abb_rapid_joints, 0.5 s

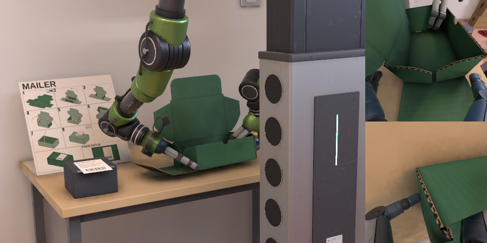R joints -28 -16 92 -28 -74 -54, 365 -102 21, 23 30 -92, -12 95 28, 18, tips 0 -17 129, 12 19 131, -12 17 131. L joints 10 10 47 33 -112 -39, 377 98 35, 1 -84 -55, -100 2 -5, 126, tips 0 92 134, 12 -92 135, -12 -91 136. Torso joints 780. Base. Camera -1144 843 492, 88 -43 -20, -44 -90 -3
T_ROB_R: MoveAbsJ [-27.9,-16.4,91.7,-28.3,-74.1,-54.2], vmax, fine, tool0;
T_ROB_R: g_MoveTo 17.8;
T_ROB_R: Set_thumb [0.0,-16.9,128.6];
T_ROB_R: Set_index [11.5,18.6,130.9];
T_ROB_R: Set_middle [-11.5,17.5,131.0];
T_ROB_L: MoveAbsJ [9.7,9.9,47.4,33.3,-111.6,-38.5], vmax, fine, tool0;
T_ROB_L: g_MoveTo 126.1;
T_ROB_L: Set_thumb [0.0,92.0,134.0];
T_ROB_L: Set_index [11.5,-91.9,134.7];
T_ROB_L: Set_middle [-11.5,-90.8,135.9];
Set_torso [779.5];
Set_base [0.0,0.0,0.0];

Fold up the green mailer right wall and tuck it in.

T_ROB_R: MoveAbsJ [-27.8,-16.4,91.6,-28.2,-74.0,-54.4], vmax, fine, tool0;
T_ROB_R: g_MoveTo 2.4;
T_ROB_R: Set_thumb [0.0,-13.7,127.6];
T_ROB_R: Set_index [11.5,14.5,128.9];
T_ROB_R: Set_middle [-11.5,13.9,128.8];
T_ROB_L: MoveAbsJ [18.9,-1.4,67.8,34.7,-115.0,-34.0], vmax, fine, tool0;
T_ROB_L: Set_thumb [0.0,92.3,133.8];
T_ROB_L: Set_index [11.5,-90.1,135.9];
T_ROB_L: Set_middle [-11.5,-91.2,136.1];
Set_base [0.1,0.0,0.0];
